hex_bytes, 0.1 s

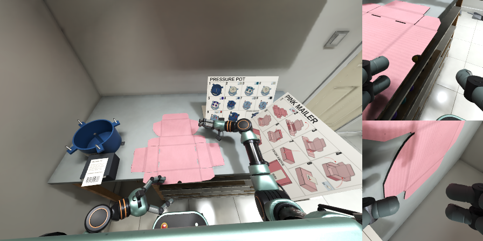R 121 561 468, -80 43 42, -56 -77 -30, 44, tips 0 -31 130, 12 30 130, -12 30 131. L -66 581 121, 83 38 42, 45 0 -89, 72, tips 0 46 145, 12 -44 146, -12 -44 146. Base. Head -3 48. Camera 1421, 0 74 67, 100 0 0

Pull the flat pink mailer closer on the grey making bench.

8007F28067F67FD7F1A598008008008008008008008008007F18078048008008006DA800800800800800800800800800800800800800800
